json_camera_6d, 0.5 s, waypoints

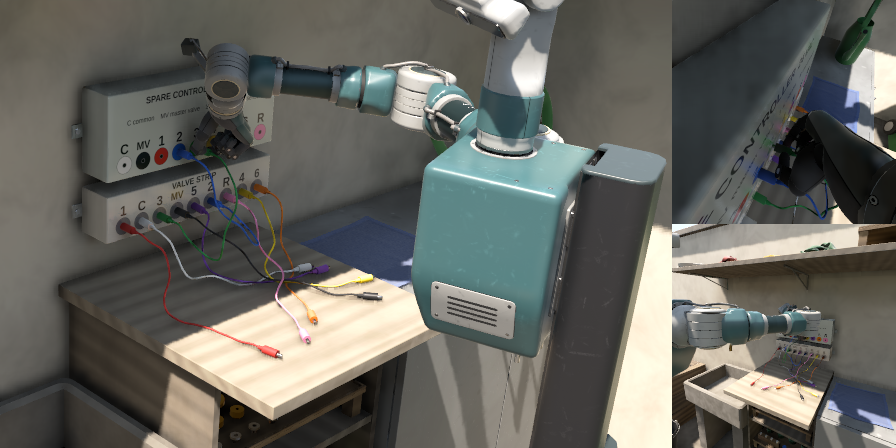R -235 -119 1950, -55 72 41, 55 -6 83, 0, tips 16 37 105, 18 59 107, 7 45 63, -10 43 55, -22 42 51. Base. Camera 864, 9 -92 -38
{"arm": {"position": [-0.235, -0.119, 1.950], "rotation": [-0.626, -0.689, 0.366, 0.549, -0.056, 0.834], "gripper": 0.000, "thumb": [0.016, 0.037, 0.105], "index": [0.018, 0.059, 0.107], "middle": [0.007, 0.045, 0.063], "ring": [-0.010, 0.043, 0.055], "little": [-0.022, 0.042, 0.051]}, "base": [0.000, 0.000, 0.000]}

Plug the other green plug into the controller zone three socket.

{"arm": {"position": [-0.243, -0.124, 1.955], "rotation": [-0.625, -0.691, 0.362, 0.546, -0.056, 0.836], "gripper": 0.000, "thumb": [0.021, 0.057, 0.093], "index": [0.023, 0.039, 0.094], "middle": [0.007, 0.045, 0.063], "ring": [-0.010, 0.043, 0.056], "little": [-0.021, 0.041, 0.051]}, "base": [0.000, 0.000, 0.001]}
